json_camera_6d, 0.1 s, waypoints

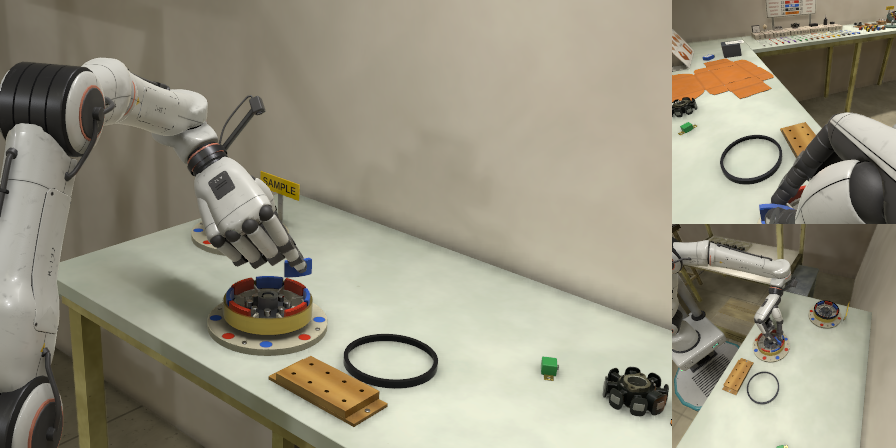R -64 56 1427, 55 72 42, 19 38 -91, 0, tips 21 55 176, 23 77 178, 9 63 89, -14 60 80, -31 59 73. Base. Camera 1544, 4 -93 -37
{"arm": {"position": [-0.064, 0.056, 1.427], "rotation": [0.812, -0.579, -0.073, 0.188, 0.378, -0.907], "gripper": 0.000, "thumb": [0.021, 0.055, 0.176], "index": [0.023, 0.077, 0.178], "middle": [0.009, 0.063, 0.089], "ring": [-0.014, 0.060, 0.080], "little": [-0.031, 0.059, 0.073]}, "base": [0.000, 0.000, 0.000]}

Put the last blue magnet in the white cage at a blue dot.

{"arm": {"position": [-0.099, 0.083, 1.370], "rotation": [0.829, -0.525, -0.189, 0.024, 0.372, -0.928], "gripper": 0.000, "thumb": [0.023, 0.065, 0.173], "index": [0.025, 0.067, 0.174], "middle": [0.009, 0.063, 0.090], "ring": [-0.014, 0.060, 0.079], "little": [-0.030, 0.058, 0.073]}, "base": [0.000, 0.000, 0.000]}
